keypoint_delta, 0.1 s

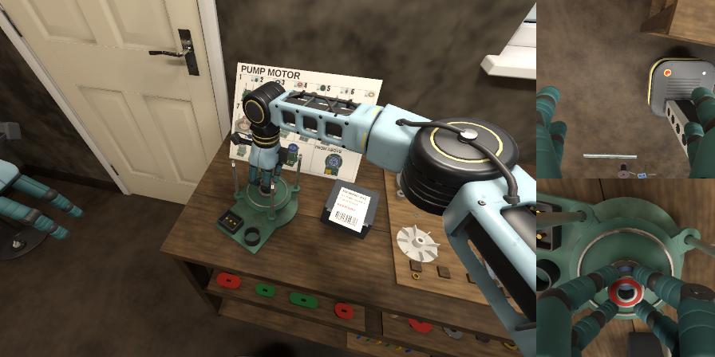R -3 457 403, 0 100 0, 41 0 91, 12, tips 19 -14 130, 19 14 132, -19 15 131, -19 -15 131. L -379 318 199, 0 100 0, 100 0 -7, 112, tips 19 66 131, 19 -66 131, -19 -66 131, -19 66 131. Base. Head 4 48. Camera 558, 0 74 67, 100 0 0

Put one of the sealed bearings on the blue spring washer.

R500503499505499511495499490t500503499i500495498m500495498r500506498 L500500500500500500500500500 B500500500
